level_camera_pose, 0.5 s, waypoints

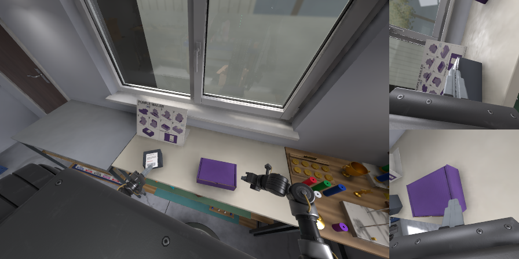R 280 739 286, -32 83 45, 88 44 -19, 0. L -283 779 371, 54 6 84, 2 100 -8, 0. Base. Camera 863, 0 75 67, 100 0 0
R570685322468583545588544481000 L429695343554506584502600492000 B500500500

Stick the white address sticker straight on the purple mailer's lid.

R562680328510590542599496485000 L427678337555505583503600492000
